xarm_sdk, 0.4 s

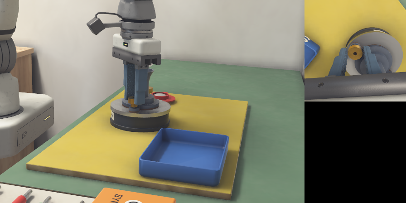R 510 -243 84, 0 0 -100, -69 73 0, 29. Camera 694 -1129 325, -16 95 -27, 98 18 4
arm.set_servo_cartesian([510.2, -242.6, 84.5, -179.9, 0.1, -136.7])
arm.set_gripper_position(225)

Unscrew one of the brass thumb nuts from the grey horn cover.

arm.set_servo_cartesian([510.4, -242.6, 84.4, -179.9, 0.1, -134.2])
arm.set_gripper_position(1)
